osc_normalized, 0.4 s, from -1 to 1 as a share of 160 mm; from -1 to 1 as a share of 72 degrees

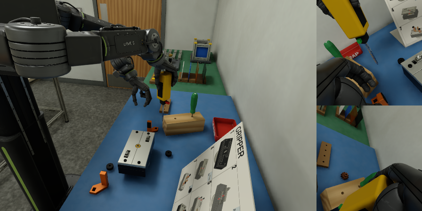R 567 56 274, 2 -1 -100, 59 81 0, 36, tips 13 14 105, 17 62 106, 3 63 105, -12 62 101, -23 58 92. L 466 88 158, 0 -26 -97, -100 -1 0, 28, tips 13 -19 105, 20 -59 105, 5 -59 106, -8 -34 56, -18 -33 50. Base. Camera 646 -591 570, -13 85 -51, 99 16 3

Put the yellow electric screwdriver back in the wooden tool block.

[0.251, 0.371, -0.065, 0.007, 0.001, -0.350, 0.48, 0.000, 0.000, 0.000, 0.003, 0.011, 0.001, 0.000, 0.000, 0.000, 0.000, 0.000, 0.000, 0.000, 0.000, 0.000, -0.001, 0.002, 0.000, 0.000, 0.000, 0.000, 0.31, 0.000, 0.000, 0.000, 0.000, 0.000, 0.000, 0.000, 0.000, 0.000, 0.000, 0.000, 0.000, 0.000, 0.000, 0.000, 0.000, 0.000, 0.000]
